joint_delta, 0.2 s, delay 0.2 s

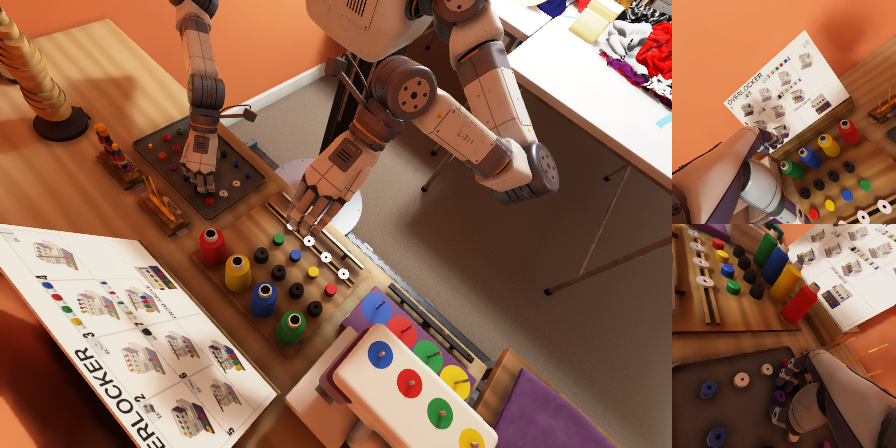R joints 35 30 -66 99 29 -53 25, 495 -31 779, 0 0 -100, 77 64 0, 26, tips 15 26 124, 24 68 125, 6 67 125, -10 40 67, -21 40 59. L joints 43 62 -30 126 55 -90 45, 500 290 1073, 0 0 -100, -100 0 0, 96, tips 15 12 123, 21 -106 124, 4 -106 125, -13 -107 122, -28 -104 102. Torso joints 745. Base. Camera 790 448 1550, -50 -19 -85, -65 73 22

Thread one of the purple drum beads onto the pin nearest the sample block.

R500500500500500500500489t500506500i500494500m500494500r500500499l500500500 B500500500
